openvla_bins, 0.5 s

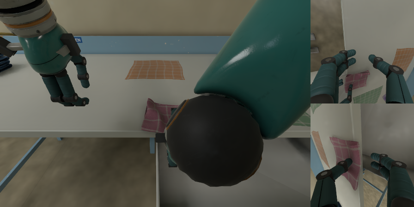R 47 83 347, 1 23 97, 2 97 -23, 44, tips 0 -33 145, 12 28 146, -12 28 147. L -168 -30 322, 0 54 84, 0 -84 54, 30, tips 0 24 146, 12 -23 147, -12 -23 147. Base. Head 0 34. Camera 1059, 0 -83 -56

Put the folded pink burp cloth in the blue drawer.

129 122 129 127 129 128 50 128 134 128 128 123 128 128 122 128 128 128 128 128 128 128 60 128 128 128 128 128 128 128 128 128 128 128 128 128 128
